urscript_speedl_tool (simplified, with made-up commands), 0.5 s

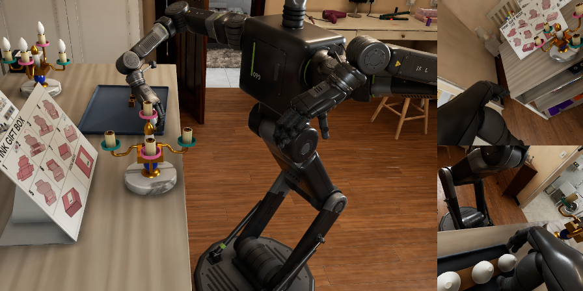R -206 742 1369, 1 100 1, 76 0 -65, 52, tips 15 13 124, 24 80 125, 7 80 125, -10 40 66, -22 39 59. L 213 468 817, -1 100 0, 97 1 23, 96, tips 15 12 123, 21 -106 124, 4 -106 125, -13 -107 122, -28 -104 102. Base. Camera 1652, 3 52 85, 100 -5 0

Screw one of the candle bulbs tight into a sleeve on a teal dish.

right: speedl(in_tool([0.000, 0.000, 0.012, 0.00, 0.00, 0.00]), a=5)
right: rq_move(136)
right: set_thumb([0.000, 0.012, 0.000])
right: set_index([0.000, -0.013, 0.000])
right: set_middle([0.000, -0.011, 0.000])
right: set_ring([0.000, 0.000, 0.000])
right: set_little([0.000, 0.000, 0.000])
left: speedl(in_tool([0.000, 0.000, 0.000, 0.00, 0.00, 0.00]), a=5)
left: rq_move(0)
left: set_thumb([0.000, 0.000, 0.000])
left: set_index([0.000, 0.000, 0.000])
left: set_middle([0.000, 0.000, 0.000])
left: set_ring([0.000, 0.000, 0.000])
left: set_little([0.000, 0.000, 0.000])
set_base([0.000, 0.000, 0.000])
